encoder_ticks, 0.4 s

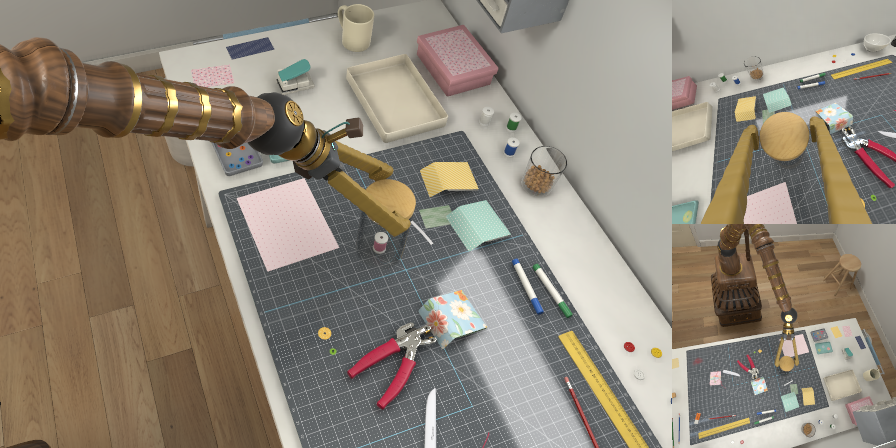R joints -19 35 94 -57 22 -104, 1082 252 190, 66 -10 -74, -15 -99 0, 105. Camera 685 -383 1167, 24 52 -82, 94 -34 5
1837,2443,3120,1397,2295,865,105

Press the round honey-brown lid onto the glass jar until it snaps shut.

1837,2444,3119,1398,2295,864,119
